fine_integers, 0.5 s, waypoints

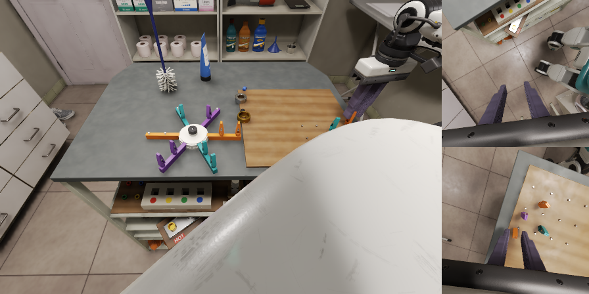R 197 -665 55, 0 0 -100, 52 86 0, 27. L 359 180 177, 0 0 -100, -88 -48 0, 40. Base. Head -42 50. Camera 127 -52 451, 47 -43 -77, -67 -74 0
19747,-66544,5532,-8429,-30221,-32,2661,35937,17988,17724,27003,-15985,-18,4009,0,0,0,-7371,8777

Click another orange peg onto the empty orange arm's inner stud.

19722,-66531,4820,-8427,-30232,18,0,35932,18000,17728,27006,-15984,-17,4009,-21,-1,-3,-7353,8776
